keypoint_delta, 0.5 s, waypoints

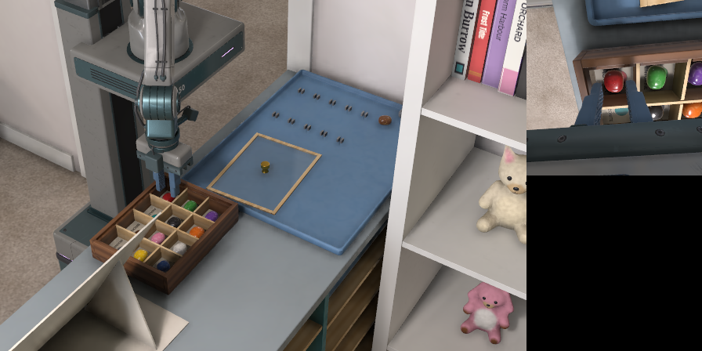R -204 1236 1395, 0 100 0, 85 0 -53, 27. Base. Camera 1291, 0 65 76, 100 0 0

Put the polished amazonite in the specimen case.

R587462537499500506506499499 B500500500
